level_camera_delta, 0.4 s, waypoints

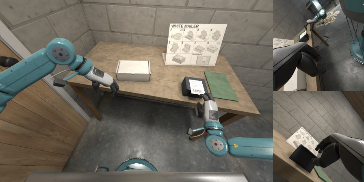R 342 438 284, 19 53 83, 12 -85 51, 29, tips 15 25 124, 21 69 126, 4 69 125. L -137 359 270, -9 100 0, -99 -9 -6, 31, tips 15 -24 124, 21 -70 126, 4 -70 125. Base. Head 0 52. Camera 519, 0 78 62, 100 0 0

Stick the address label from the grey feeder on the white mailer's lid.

R508501530500500500496t500503499i500496500m500499500 L500500500500500500501t500500500i500500500m500500500 B500500500 E501500
